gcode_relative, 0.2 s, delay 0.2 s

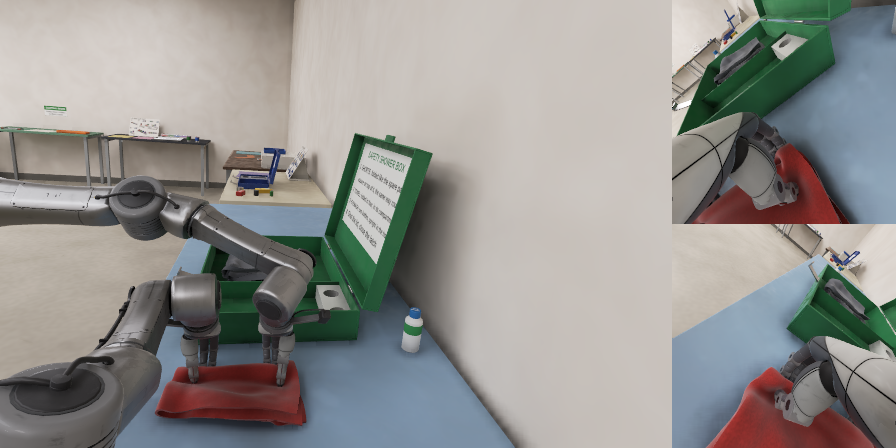R 569 58 20, -2 -14 -99, 14 98 -14, 7, tips 18 44 129, 24 65 133, 6 69 132, -11 73 132. L 741 34 20, -2 -15 -99, -13 -98 15, 37, tips 14 -23 134, 25 -76 135, 6 -76 135, -11 -76 132. Base. Camera 584 -687 557, 32 91 -26, 95 -31 8

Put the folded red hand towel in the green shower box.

T1 G91 G1 X-0.3 Y-2.9 Z0.3 A-0.6 B0.1 C0.1 S0.0
T1 M100 (index) 0.3 -1.0 0.6
T1 M100 (middle) 0.3 -2.6 0.4
T1 M100 (ring) 0.0 -2.7 -0.4
T2 G91 G1 X-0.3 Y-2.5 Z0.0 A-0.6 B-0.1 C0.0 S23.7
T2 M100 (thumb) 0.4 -3.3 0.8
T2 M100 (index) 0.0 2.9 0.1
T2 M100 (middle) 0.0 2.8 0.1
T2 M100 (ring) 0.0 3.2 0.0
